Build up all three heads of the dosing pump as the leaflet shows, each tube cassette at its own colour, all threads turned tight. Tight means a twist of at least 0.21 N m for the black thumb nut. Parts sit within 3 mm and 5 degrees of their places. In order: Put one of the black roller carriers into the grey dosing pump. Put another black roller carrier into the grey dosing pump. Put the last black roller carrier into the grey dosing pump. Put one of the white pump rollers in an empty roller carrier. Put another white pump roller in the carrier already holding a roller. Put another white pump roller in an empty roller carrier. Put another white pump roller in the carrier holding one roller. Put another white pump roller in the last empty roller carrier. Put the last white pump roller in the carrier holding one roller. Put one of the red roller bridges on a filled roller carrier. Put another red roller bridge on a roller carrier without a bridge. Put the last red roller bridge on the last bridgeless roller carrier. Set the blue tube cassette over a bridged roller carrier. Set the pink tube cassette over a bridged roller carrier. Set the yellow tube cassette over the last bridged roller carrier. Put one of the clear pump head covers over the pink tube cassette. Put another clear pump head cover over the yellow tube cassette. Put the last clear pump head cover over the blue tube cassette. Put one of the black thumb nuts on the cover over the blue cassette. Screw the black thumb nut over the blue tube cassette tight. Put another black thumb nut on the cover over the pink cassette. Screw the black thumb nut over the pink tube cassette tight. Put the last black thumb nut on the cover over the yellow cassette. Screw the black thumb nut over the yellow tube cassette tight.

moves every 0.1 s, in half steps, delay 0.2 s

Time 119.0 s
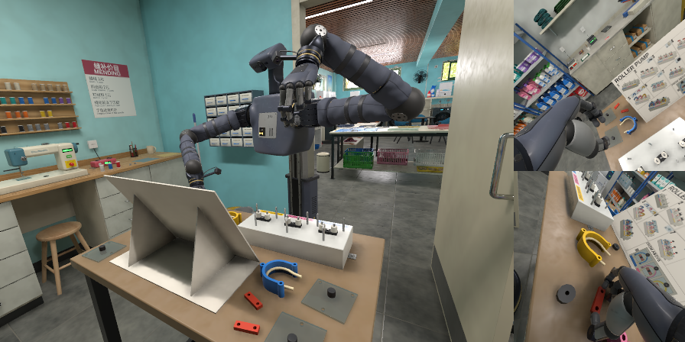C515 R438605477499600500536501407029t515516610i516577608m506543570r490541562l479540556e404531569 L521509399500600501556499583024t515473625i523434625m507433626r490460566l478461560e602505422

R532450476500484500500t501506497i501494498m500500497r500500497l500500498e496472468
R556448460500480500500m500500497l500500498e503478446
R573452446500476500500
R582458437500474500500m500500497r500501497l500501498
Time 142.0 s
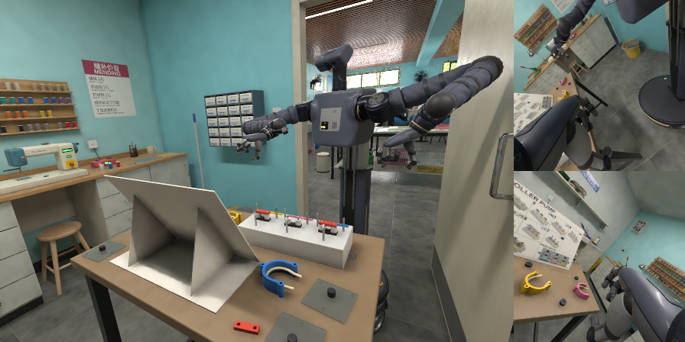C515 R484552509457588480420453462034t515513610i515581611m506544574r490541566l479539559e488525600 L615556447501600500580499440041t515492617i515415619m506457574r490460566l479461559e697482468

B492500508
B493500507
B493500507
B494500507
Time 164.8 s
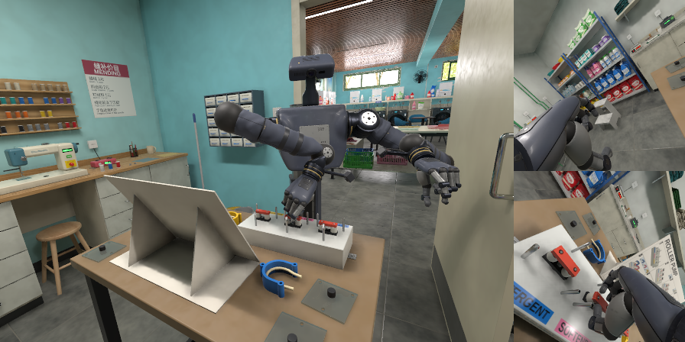C515 R522584417467593519451500413011t517528606i517566608m507543573r490540565l478540557e478505434 L611568394493589454512547588041t515492617i515415619m506457574r490460566l479461559e678566482

R493452483m500500501e498444517
R487446464l501499501e490452519
R474460436l501499501e481478515
R466482413499500498500e475498509
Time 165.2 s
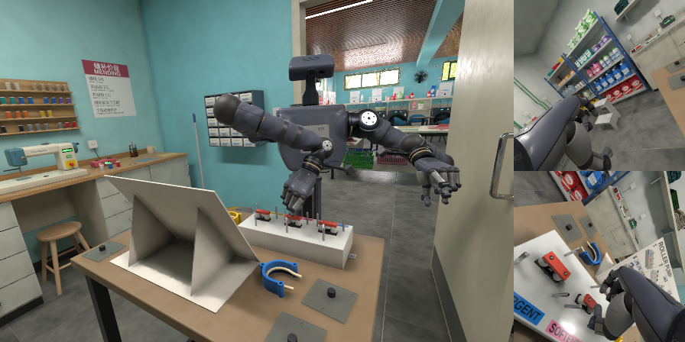C515 R521575413467593518451500413011t517528606i517566608m507543574r490540566l478540559e476496437 L611568394493588454512547588041t515492617i515415619m506457574r490460566l479461559e678566482

R461504403493502488500e461520508
R459516404486504478500e448536510
R458526407483506473500e445542512
R459534413482506471500e451544511
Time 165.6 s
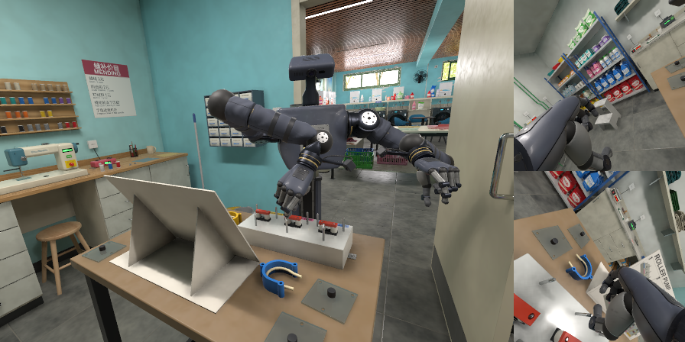C515 R514574396473595516450501413011t517528606i517566608m507543574r490540566l479539559e468499439 L611568394493589454512547588041t515492617i515415619m506457574r490460566l479461559e678566482

R466540425481504474500e460538510
R476544443483504477500
R485540465488504482500
R493534483491502487500
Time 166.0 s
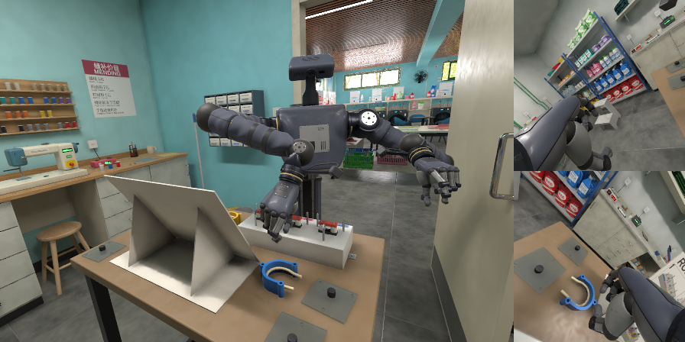C515 R507582378492600505447500415011t517528606i517566608m507543574r490540566l479539559e460508440 L611568394493589454512547588041t515492617i515415619m506457574r490460566l479461559e678566482

R497520495
hold
hold
hold
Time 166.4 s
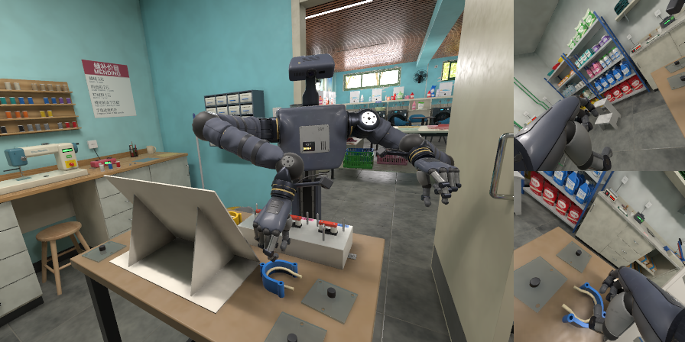C515 R506587375500600500446500416011t517528606i517566608m507543574r490540566l479539559e458511441 L611567394493589454512547588041t515492617i515415619m506457574r490460566l479461559e678566482

Rt501497504i500504505m499500504
Rt501487514i500516515m499505523
Rt500474518i502530517m498528544
Rt499466513i505532510m499552545
Rt500473504i506522501m500551527
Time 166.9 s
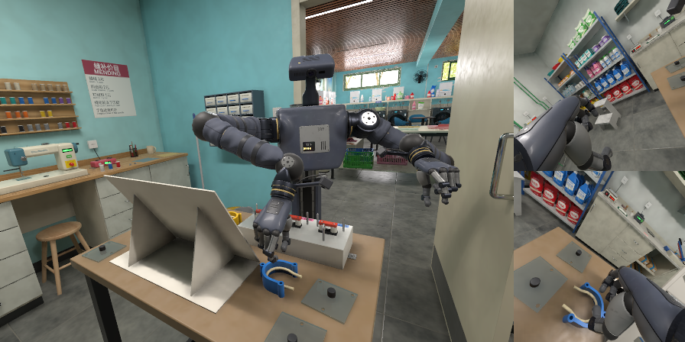C515 R506587375500600500446500416025t518521615i517577620m507544588r490540566l479539559e458511441 L611568394493589454512547588041t515492617i515415619m506457574r490460566l479461559e678566482

Rt498486499i505510498m503537508
Rt498494498m502518500
hold
hold
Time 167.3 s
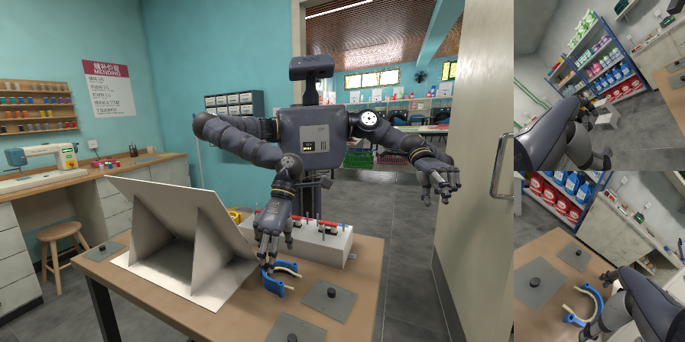C515 R506587375500600500446500416096t517490624i523604625m506600626r490540566l479539559e458511441 L611568394493589454512547588041t515492617i515415619m506457574r490460566l479461559e678566482

hold
Rm500501500
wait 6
R500518500t500505502i500496501m500495500
R498536501500502500500
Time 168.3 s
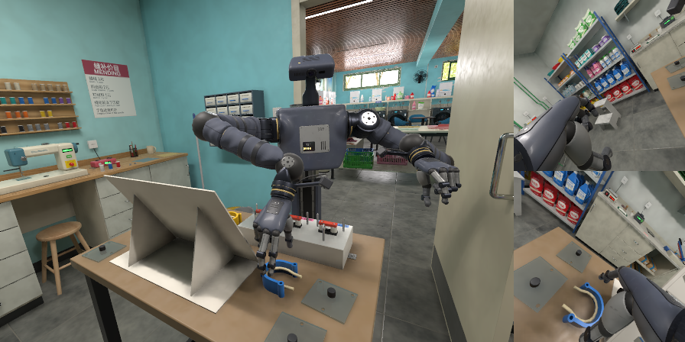C515 R506587375500600500446500416096t515488623i524605625m506606625r490540566l479539559e458511441 L611568394493589454512547588041t515492617i515415619m506457574r490460566l479461559e678566482

R498542501
R500538500t500507501m500500501
R500528500t500501500m500499500e508512493
R500518500t500504501m500497500e504502498
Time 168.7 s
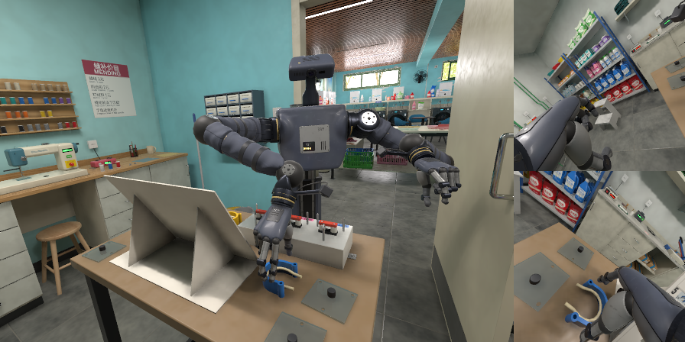C515 R506595375500600500445500416091t515494625i523597627m506602626r490540566l479539559e459516440 L611568394493589454512546588041t515492617i515415619m506457574r490460566l479461559e678566482

R501510502t500508502i500501500m500493500r500500497l500500498
Rt500498500i500504499m500500499r500499500l500500501
Ri500501499m500502500r500500501l500500501
Rt500493498i501507498m500497500
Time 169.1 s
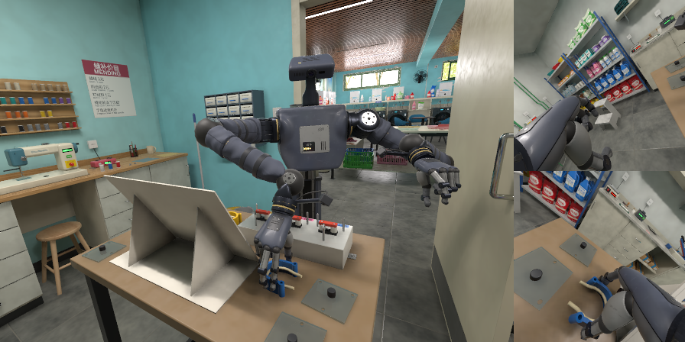C515 R506598375500600500445500416085t515498626i523598627m506597626r490540564l478539558e460516439 L611568394493589454512547588041t515492617i515415619m506457574r490460566l479461559e678566482

Ri500506498
hold
Rm500496500
Rm500495500
